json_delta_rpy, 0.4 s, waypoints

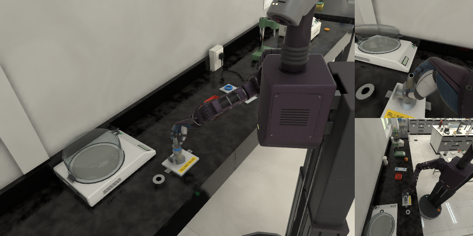R 445 -221 132, 33 43 -84, 79 -61 0, 24, tips 12 14 104, 13 65 105, 6 36 63, -9 34 55, -18 33 50. Base. Camera 181 689 970, 21 -77 -60, -98 -18 -10

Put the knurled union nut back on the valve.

{"arm": {"position": {"x": -0.1, "y": 0.5, "z": 67.3}, "grip": 0.43, "thumb": {"thumb_x": 0.0, "thumb_y": -7.5, "thumb_z": -0.1}, "index": {"index_x": 0.0, "index_y": 7.1, "index_z": -0.1}, "middle": {"middle_x": 0.0, "middle_y": 0.0, "middle_z": 0.2}, "little": {"little_x": 0.2, "little_y": 0.2, "little_z": -0.1}}, "base": {"forward": -0.1, "left": 0.0, "turn_left": 0.0}}
